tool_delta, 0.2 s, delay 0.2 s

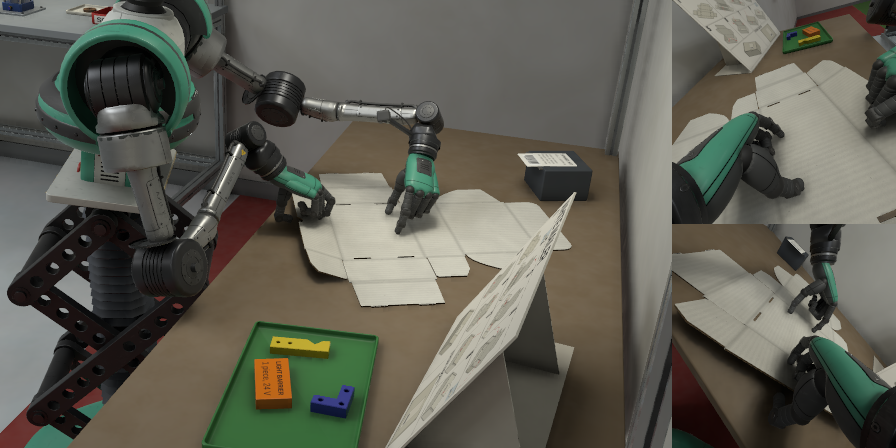R -32 740 1507, 7 100 2, 99 -7 14, 30, tips 16 16 107, 16 78 107, 6 43 75, -10 40 66, -22 39 60. L 150 732 1524, -36 93 -6, -16 0 99, 48, tips 17 -4 124, 16 -90 125, 6 -44 71, -9 -41 63, -21 -40 57. Base. Camera 748, 2 44 90, 100 -4 0

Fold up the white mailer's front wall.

R500513503496500500501t499499501i500500500m500500500r500501500l500500500 L497502518497502499496t498498500i499503500m500500499r499500499l500500499 B500500500
